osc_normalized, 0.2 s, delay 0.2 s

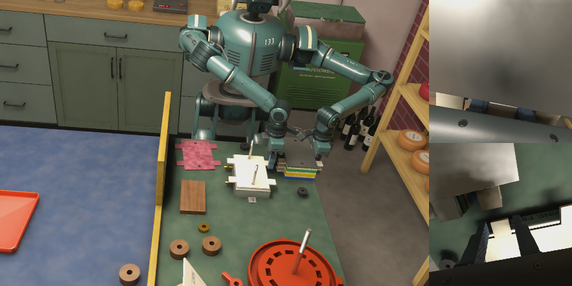R 463 76 49, 1 2 -100, 100 0 1, 37. L 412 253 12, 0 0 -100, -100 0 0, 26. Base. Camera 1625 -255 989, -80 9 -60, 3 99 11

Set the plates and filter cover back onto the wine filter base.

[-0.041, 0.033, 0.147, -0.009, 0.006, -0.007, 0.33, 0.000, 0.000, 0.000, 0.000, 0.000, 0.000, 0.70, 0.000, 0.000, 0.000]
